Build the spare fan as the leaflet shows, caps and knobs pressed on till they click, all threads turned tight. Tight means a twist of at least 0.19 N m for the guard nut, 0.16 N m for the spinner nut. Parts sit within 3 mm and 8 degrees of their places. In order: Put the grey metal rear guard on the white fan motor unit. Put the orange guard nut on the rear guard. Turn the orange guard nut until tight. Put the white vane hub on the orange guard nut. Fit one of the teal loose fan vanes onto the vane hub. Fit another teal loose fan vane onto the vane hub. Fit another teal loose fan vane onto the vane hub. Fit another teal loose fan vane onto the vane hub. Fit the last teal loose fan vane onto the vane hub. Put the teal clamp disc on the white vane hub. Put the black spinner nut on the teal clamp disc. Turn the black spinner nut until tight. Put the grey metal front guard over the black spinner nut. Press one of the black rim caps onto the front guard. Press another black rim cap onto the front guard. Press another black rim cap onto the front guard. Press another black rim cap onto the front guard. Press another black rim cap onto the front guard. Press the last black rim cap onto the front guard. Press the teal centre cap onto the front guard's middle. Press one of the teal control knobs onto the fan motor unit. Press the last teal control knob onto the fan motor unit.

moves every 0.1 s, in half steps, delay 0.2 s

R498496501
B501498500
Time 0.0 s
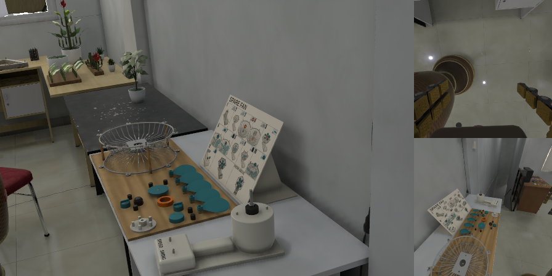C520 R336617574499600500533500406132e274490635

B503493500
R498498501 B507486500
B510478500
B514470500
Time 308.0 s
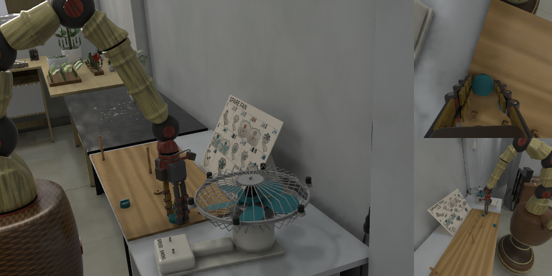C520 R463680586500600500432500573046e414519571

R498496499500500500490
R498496501500500500490
hold
R499498498
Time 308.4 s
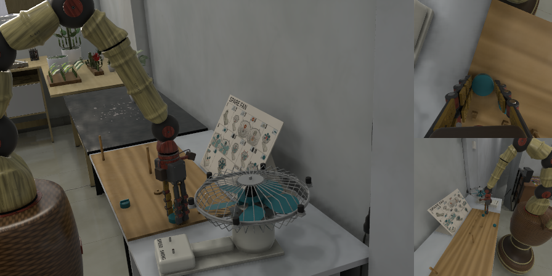C520 R463680586500600500432500573045e414519571

hold
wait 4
R498480499
R498458499
R499422498
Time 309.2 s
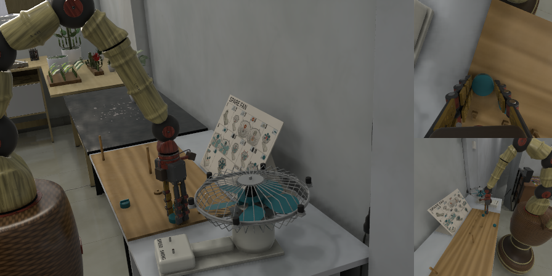C520 R463679586500600500432500573045e413518570

R499396498
R503378495
R506378492
R511400489
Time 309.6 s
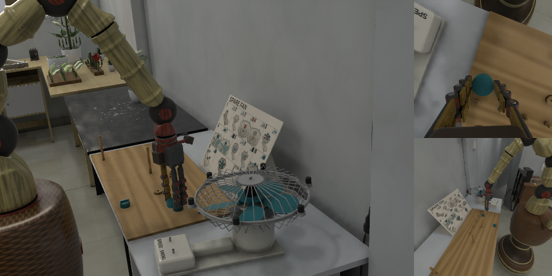C520 R463664586501600500432501573045e405510568

R517426487
R521446484
R523450479
R535440468
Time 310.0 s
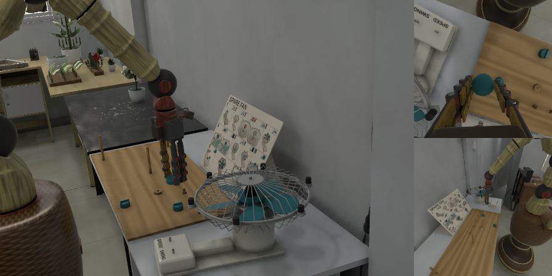C520 R466645584500600500432500573045e395502564

R556424454
R577420438
R591428428
R599438422
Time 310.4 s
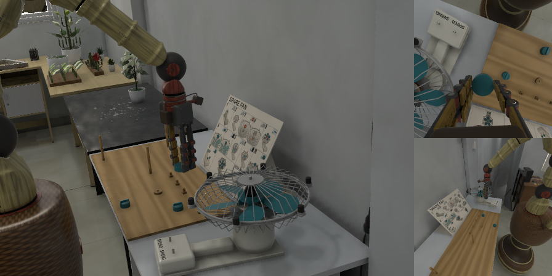C520 R477631575500600500432500574045e394499559

R603448419
R606462416
R606474416
R602490417
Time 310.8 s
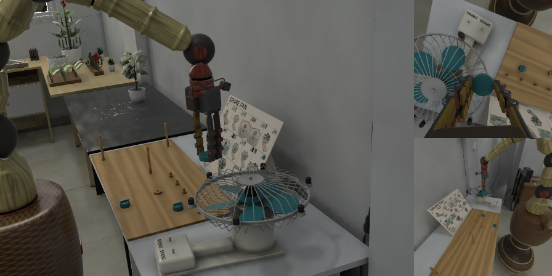C520 R498620559499600500432499574045e405502554

R592502426
R568516445
R543526468
R517532487
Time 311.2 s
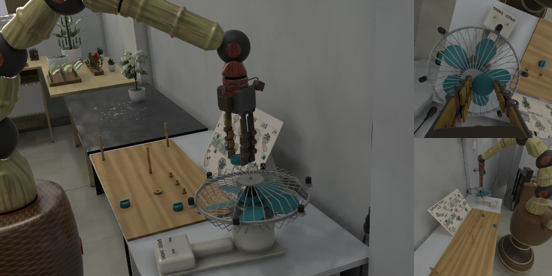C520 R515620545499600500432499574045e417509549

R502530499
R497518503
hold
hold
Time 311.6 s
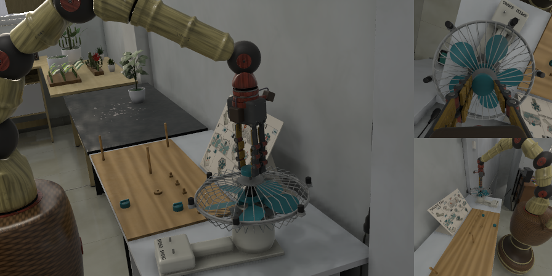C520 R519627542500600500432500574045e423514548

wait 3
R495496503
hold
R495496503
R497496503
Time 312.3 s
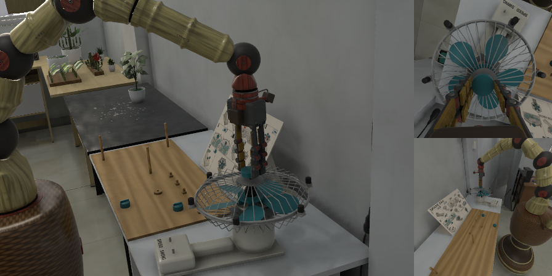C520 R519627542500600500432500574045e423514548

hold
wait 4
R499500502
R501502502
R499504502
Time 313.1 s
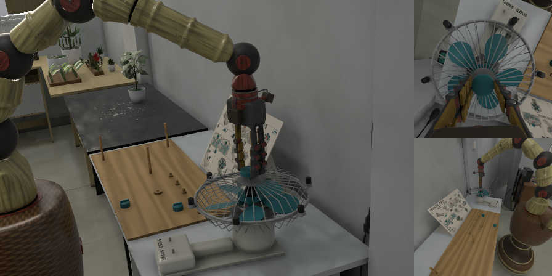C520 R519627543500600500432500574045e423514548

R499504502
R496506501
R496508501
hold
